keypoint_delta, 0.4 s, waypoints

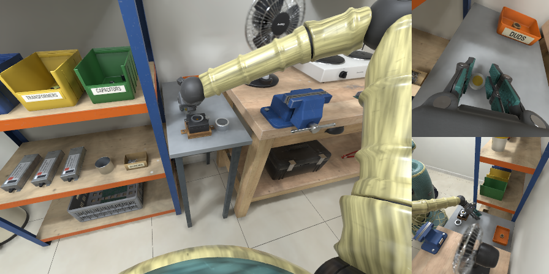R -87 411 670, -20 66 72, 96 0 28, 34. Base. Camera 450, 0 67 74, 100 0 0

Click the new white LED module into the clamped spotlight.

R504478491508500503490500498 B500500500
